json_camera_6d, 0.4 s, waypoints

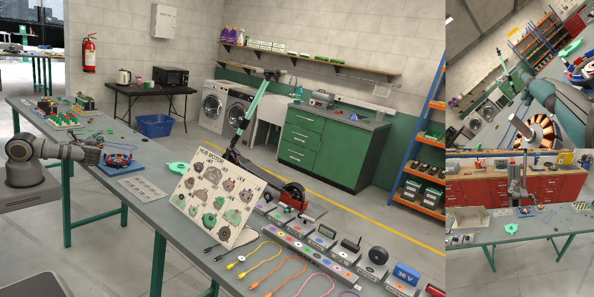R -742 -68 1815, -9 -36 93, 99 10 13, 0, tips 54 81 67, 19 57 82, 4 59 87. Base. Camera 773, 15 -93 -34
{"arm": {"position": [-0.742, -0.068, 1.815], "rotation": [0.144, -0.928, -0.344, 0.986, 0.104, 0.132], "gripper": 0.000, "thumb": [0.054, 0.081, 0.067], "index": [0.019, 0.057, 0.082], "middle": [0.004, 0.059, 0.087]}, "base": [0.000, 0.000, 0.000]}

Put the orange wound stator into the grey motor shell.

{"arm": {"position": [-0.763, -0.074, 1.867], "rotation": [0.143, -0.931, -0.336, 0.986, 0.104, 0.132], "gripper": 0.000, "thumb": [0.052, 0.082, 0.067], "index": [0.019, 0.053, 0.078], "middle": [0.004, 0.054, 0.083]}, "base": [0.000, 0.000, 0.000]}
